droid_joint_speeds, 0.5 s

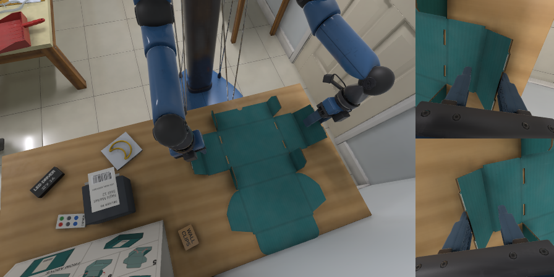R joints 7 15 75 15 -92 -6, 525 -211 58, 0 26 -97, 1 97 26, 45. L joints 9 17 73 14 -92 -9, 531 228 59, 0 -25 -97, 2 97 -25, 44. Torso joints 785. Base. Camera 712 -263 699, -32 15 -93, 29 95 6

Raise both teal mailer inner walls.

[-0.03, -0.01, 0.04, 0.00, -0.02, 0.04, 0.53, -0.02, -0.01, 0.03, 0.00, -0.02, 0.03, 0.53, 0.000, 0.000, 0.000, 0.000]
